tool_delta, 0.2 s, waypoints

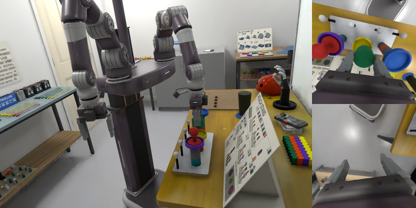R -273 383 718, 0 100 -1, 100 0 1, 94. L 133 450 871, 0 100 0, 30 -1 95, 56. Base. Camera 1364, -5 37 93, 99 13 0

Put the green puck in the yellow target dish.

R501500500 L502492521500499501490 B500500500
